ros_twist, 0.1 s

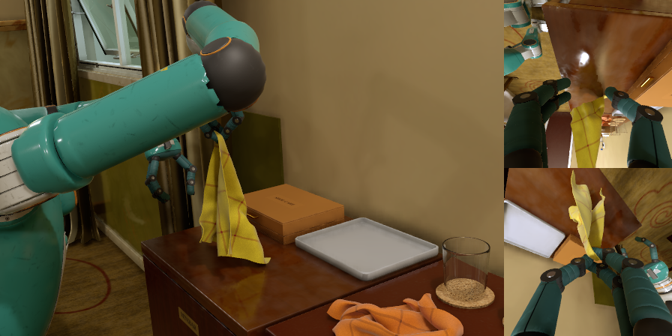R 478 -72 294, 23 28 -93, -68 73 5, 0, tips 0 0 144, 12 9 145, -12 2 147. L 457 156 123, 2 -48 -88, 100 2 1, 51, tips 0 34 146, 12 -33 147, -12 -33 147. Base. Camera -37 -1070 520, 48 84 -26, 85 -51 -7

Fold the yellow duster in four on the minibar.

right_twist: {linear: {x: 0.002, y: -0.007, z: 0.013}, angular: {x: 0.09, y: 0.23, z: -0.57}}
right_gripper: {position: 0.000}
right_thumb: {thumb_x: 0.000, thumb_y: 0.000, thumb_z: 0.000}
right_index: {index_x: 0.000, index_y: 0.000, index_z: 0.000}
right_middle: {middle_x: 0.000, middle_y: 0.000, middle_z: 0.000}
left_twist: {linear: {x: 0.004, y: -0.014, z: 0.000}, angular: {x: -0.19, y: -0.05, z: -0.04}}
left_gripper: {position: 0.051}
left_thumb: {thumb_x: 0.000, thumb_y: 0.000, thumb_z: 0.000}
left_index: {index_x: 0.000, index_y: 0.000, index_z: 0.000}
left_middle: {middle_x: 0.000, middle_y: 0.000, middle_z: 0.000}
cmd_vel: {linear: {x: 0.000, y: 0.000}, angular: {z: 0.00}}
